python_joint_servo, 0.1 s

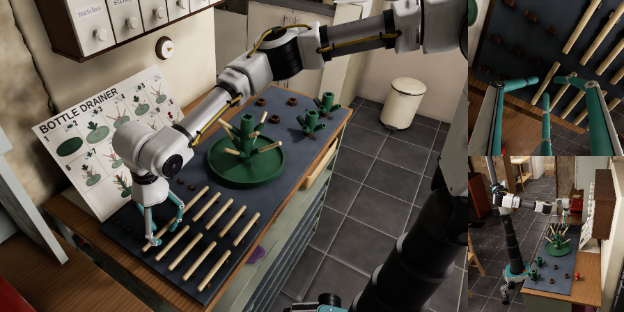R joints 72 7 -96 68 76 -76 -94, 626 51 35, 0 0 -100, -93 36 0, 38, tips 0 -26 200, 22 13 200, -22 13 200. Torso joints 533. Camera 333 480 723, 17 -73 -66, -97 -23 0
arm.servo_j([1.260, 0.116, -1.680, 1.194, 1.330, -1.329, -1.649])
arm.gripper.move(0.038)
arm.move_thumb(0.000, -0.026, 0.200)
arm.move_index(0.022, 0.013, 0.200)
arm.move_middle(-0.022, 0.013, 0.200)
torso.move(0.533)

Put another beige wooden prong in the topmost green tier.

arm.servo_j([1.255, 0.115, -1.683, 1.191, 1.324, -1.323, -1.649])
arm.gripper.move(0.039)
